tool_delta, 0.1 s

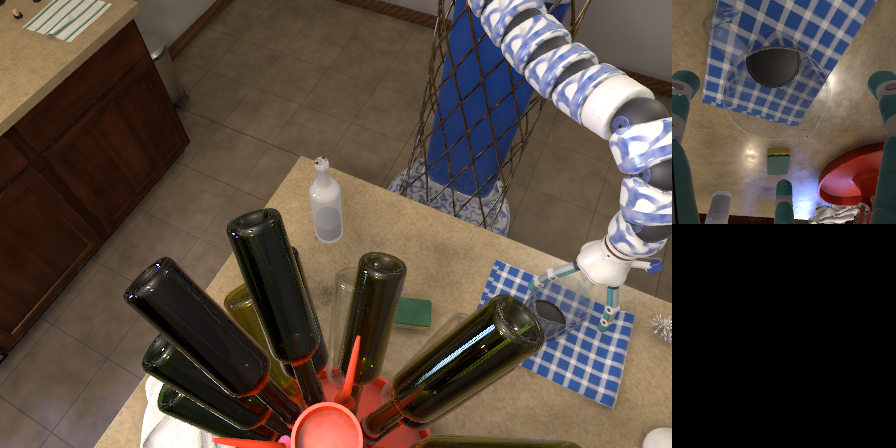R 434 905 377, -14 99 -8, -56 -14 -82, 142, tips 0 -82 146, 71 41 146, -71 41 146. Camera 1102, -4 86 51, 100 4 0

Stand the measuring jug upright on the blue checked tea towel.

R497505467500499500500t500500501i500500500m499501500
